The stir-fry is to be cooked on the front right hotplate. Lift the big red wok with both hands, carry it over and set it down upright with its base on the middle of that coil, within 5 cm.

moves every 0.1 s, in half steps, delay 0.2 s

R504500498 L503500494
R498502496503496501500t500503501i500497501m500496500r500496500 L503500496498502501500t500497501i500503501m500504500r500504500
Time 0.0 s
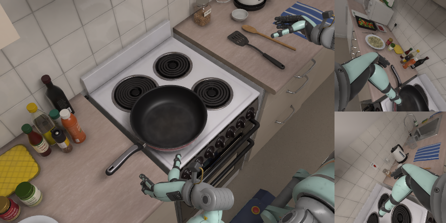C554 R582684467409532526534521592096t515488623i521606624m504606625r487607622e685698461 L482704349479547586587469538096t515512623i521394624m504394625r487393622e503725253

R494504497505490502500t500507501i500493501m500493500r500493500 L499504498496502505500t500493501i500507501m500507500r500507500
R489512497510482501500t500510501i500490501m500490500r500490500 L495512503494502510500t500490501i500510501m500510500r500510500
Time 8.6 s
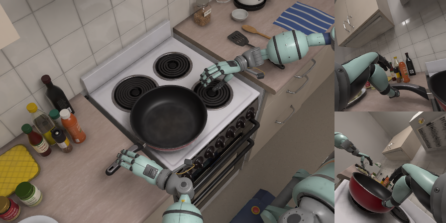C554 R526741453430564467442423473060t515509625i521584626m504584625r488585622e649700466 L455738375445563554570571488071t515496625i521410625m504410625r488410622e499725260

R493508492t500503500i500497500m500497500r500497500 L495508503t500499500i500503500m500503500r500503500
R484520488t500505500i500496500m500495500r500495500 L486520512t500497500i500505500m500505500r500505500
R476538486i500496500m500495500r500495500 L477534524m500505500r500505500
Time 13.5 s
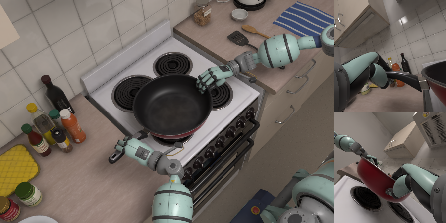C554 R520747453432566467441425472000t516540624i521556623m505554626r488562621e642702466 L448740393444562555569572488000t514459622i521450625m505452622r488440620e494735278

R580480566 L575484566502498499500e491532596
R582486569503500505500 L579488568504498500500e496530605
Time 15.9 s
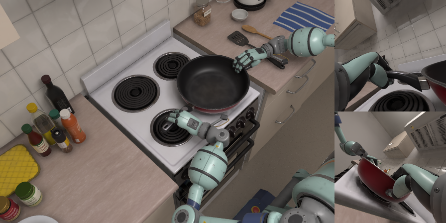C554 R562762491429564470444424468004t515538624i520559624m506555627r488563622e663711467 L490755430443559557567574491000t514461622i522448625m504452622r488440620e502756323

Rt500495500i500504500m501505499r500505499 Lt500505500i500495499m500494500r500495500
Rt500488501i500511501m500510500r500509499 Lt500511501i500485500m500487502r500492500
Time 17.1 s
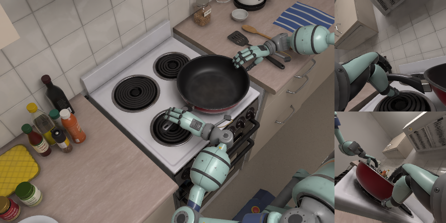C554 R565757492429564470444423469068t515507624i521593625m504587625r487592621e666709467 L493751426443559557567573492067t515495625i521413626m504414625r488408622e502756322

R544428514i500497500r500497500 L478454419r500503500e475472434
R548430517i500497500 L454468420e477470417
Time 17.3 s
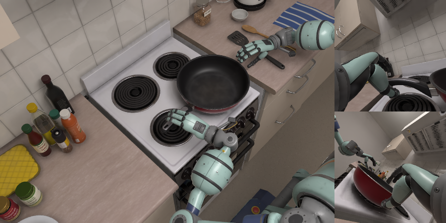C554 R569750493429564470444423469069t515506624i521592625m504588625r487591621e670705466 L495745419443559557567574492068t515495625i521412626m504413625r487408622e500754319

R551432518i500497500 L438478425r500503500e482464409
R551438518 L434484431e489466410
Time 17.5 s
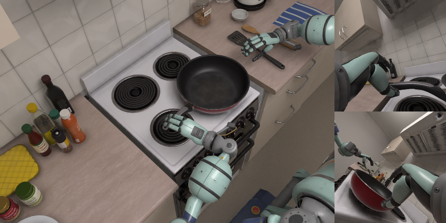C554 R574742495429564470444423469068t515506624i521590625m504588625r487589621e674702465 L491741410443559557567574492067t515494625i521412626m504413625r488410622e497751312

R540454514 L449490448e496476436
R524472507 L469496469e499486464
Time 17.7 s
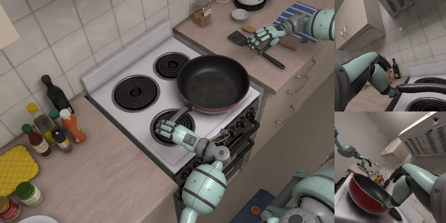C554 R579735498429564470444423469067t515506624i521588625m504588625r487589621e678699464 L484739402443559557567574492067t515494625i521412626m504413625r488411622e494747301

R513488502 L486498487
L496498497
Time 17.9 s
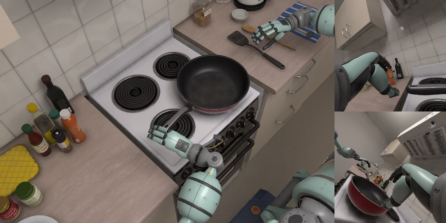C554 R583730499429564470444423468067t515506624i521588625m504588625r487589621e681697462 L478738397443559557567574492067t515494625i521412626m504413625r488412622e494743290

hold
hold
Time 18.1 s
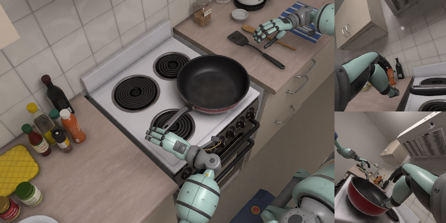C554 R584730500429564470444423468067t515506624i521588625m504588625r487589621e681697462 L477738397443559557567574492067t515494625i521412626m504413625r488412622e493743289

hold
hold
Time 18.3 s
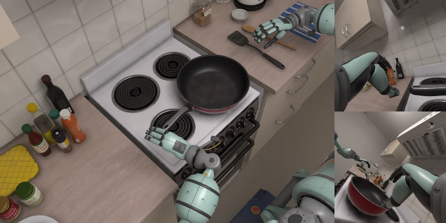C554 R584730500429564470444423469067t515506624i521588625m504588625r487589621e681697462 L477738397443559557567574492067t515494625i521412626m504413625r488412622e493742289

R503496496
L504500500
hold
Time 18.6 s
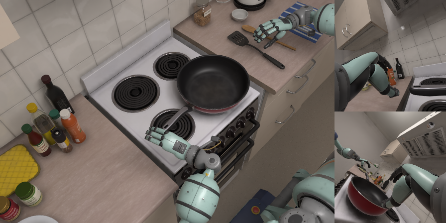C554 R584730500429564470444423468067t515506624i521588625m504588625r487589621e681697462 L477738397443559557567574492067t515494625i521412626m504413625r488412622e493743289

R504498495
hold
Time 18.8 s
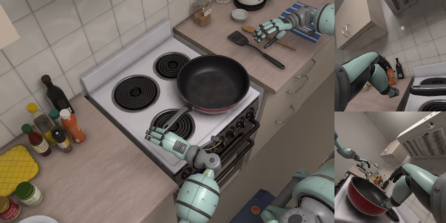C554 R583730500429564470444423468067t515506624i521588625m504588625r487589621e681697462 L478738397443559557567574492067t515494625i521412626m504413625r488412622e493743289

hold
hold
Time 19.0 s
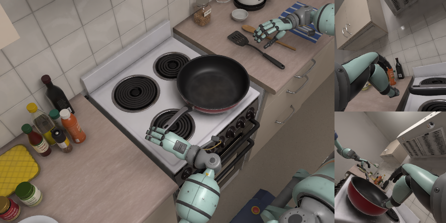C554 R584730500429564470444423468067t515506624i521588625m504588625r487589621e681697462 L478738397443559557567574492067t515494625i521412626m504413625r488412622e494743289

hold
hold
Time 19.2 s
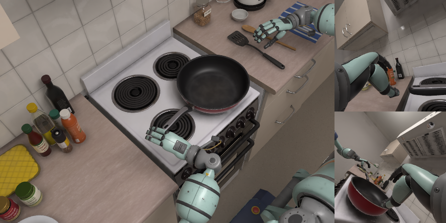C554 R584730500429564470444423468067t515506624i521588625m504588625r487589621e681697462 L478738397443559557567574492067t515494625i521412626m504413625r488412622e494743289

hold
hold
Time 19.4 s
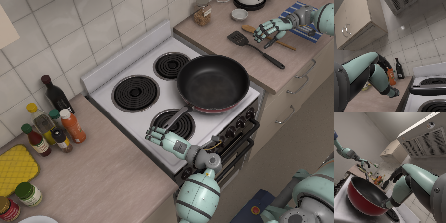C554 R584730500429564470444423468067t515506624i521588625m504588625r487589621e681697462 L478738397443559557567574492067t515494625i521412626m504413625r488412622e494743289

hold
hold
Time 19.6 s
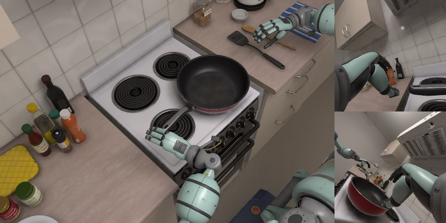C554 R584730500429564470444423468067t515506624i521588625m504588625r487589621e681697462 L478738397443559557567574492067t515494625i521412626m504413625r488412622e494743289

hold
hold
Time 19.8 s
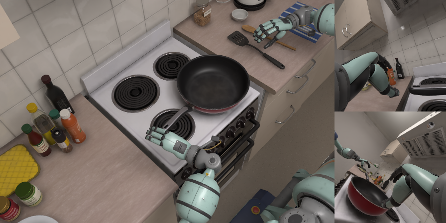C554 R584730500429564470444423468067t515506624i521588625m504588625r487589621e681697462 L478738397443559557567574492067t515494625i521412626m504413625r488412622e494743289

done
